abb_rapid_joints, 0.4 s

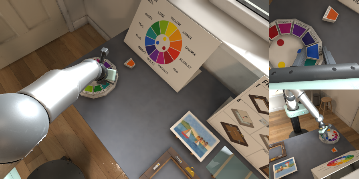R joints 7 52 32 99 107 -18 38, 646 186 55, 41 18 -89, 58 -81 10, 42. Torso joints 462. Camera 457 -178 771, 29 30 -91, 76 -65 3
MoveAbsJ [7.4,52.0,31.7,99.5,107.4,-18.0,38.2], vmax, fine, tool0;
g_MoveTo 42.4;
Set_torso [462.2];

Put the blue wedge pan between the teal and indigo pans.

MoveAbsJ [6.0,52.3,30.0,99.5,105.9,-17.1,40.3], vmax, fine, tool0;
g_MoveTo 32.5;
